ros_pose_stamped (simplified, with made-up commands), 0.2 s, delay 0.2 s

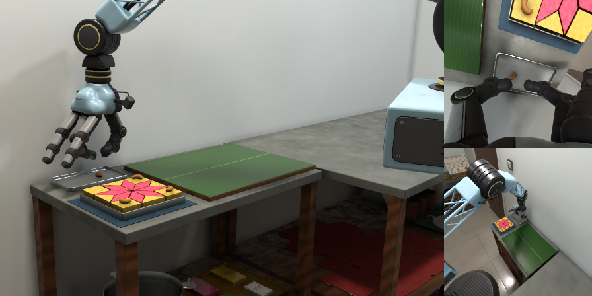R 856 -96 840, 0 4 -100, 14 99 4, 21, tips 0 -23 158, 30 124 157, 0 21 160, -30 124 157. Camera 99 906 1174, 39 -89 -24, -91 -41 2
pose: {position: {x: 0.8562, y: -0.0963, z: 0.8401}, orientation: {x: 0.072, y: 0.997, z: 0.018, w: 0.001}}
gripper: {position: 0.0208}
thumb: {thumb_x: 0.0000, thumb_y: -0.0230, thumb_z: 0.1580}
index: {index_x: 0.0303, index_y: 0.1242, index_z: 0.1571}
middle: {middle_x: 0.0000, middle_y: 0.0212, middle_z: 0.1599}
ring: {ring_x: -0.0303, ring_y: 0.1243, ring_z: 0.1569}

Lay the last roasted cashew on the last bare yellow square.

pose: {position: {x: 0.8534, y: -0.0984, z: 0.8368}, orientation: {x: 0.145, y: 0.989, z: 0.028, w: 0.004}}
gripper: {position: 0.0210}
thumb: {thumb_x: 0.0000, thumb_y: -0.0233, thumb_z: 0.1578}
index: {index_x: 0.0303, index_y: 0.1244, index_z: 0.1569}
middle: {middle_x: 0.0000, middle_y: 0.0214, middle_z: 0.1598}
ring: {ring_x: -0.0303, ring_y: 0.1244, ring_z: 0.1568}
